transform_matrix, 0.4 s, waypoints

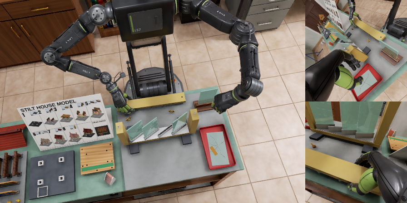R 352 -155 802, 5 51 -86, 100 -1 5, 51, tips 15 13 124, 21 80 125, 4 80 125, -12 78 122, -28 79 109. L 560 282 1050, 7 19 -98, 21 96 20, 25, tips 15 -27 124, 24 -67 125, 6 -66 125, -10 -41 66, -22 -39 60. Base. Camera 982 -51 2107, -43 1 -90, 16 99 -6
right matrix: -0.015 0.999 0.049 0.352 0.862 -0.012 0.507 -0.155 0.507 0.050 -0.860 0.802; gripper: 0.051; thumb: 0.015 0.013 0.124; index: 0.021 0.080 0.125; middle: 0.004 0.080 0.125; ring: -0.012 0.078 0.122; little: -0.028 0.079 0.109
left matrix: -0.974 0.215 0.070 0.560 0.224 0.956 0.188 0.282 -0.027 0.199 -0.980 1.050; gripper: 0.025; thumb: 0.015 -0.027 0.124; index: 0.024 -0.067 0.125; middle: 0.006 -0.066 0.125; ring: -0.010 -0.041 0.066; little: -0.022 -0.039 0.060
base: 0.000 0.000 0.000

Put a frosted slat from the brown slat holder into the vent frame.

right matrix: -0.017 0.999 0.050 0.352 0.863 -0.011 0.506 -0.155 0.505 0.052 -0.861 0.802; gripper: 0.037; thumb: 0.017 0.064 0.104; index: 0.020 0.052 0.119; middle: 0.004 0.064 0.121; ring: -0.011 0.071 0.120; little: -0.027 0.076 0.109
left matrix: -0.924 -0.379 -0.058 0.504 -0.381 0.924 0.022 0.274 0.046 0.043 -0.998 1.044; gripper: 0.024; middle: 0.006 -0.067 0.125; little: -0.021 -0.039 0.059
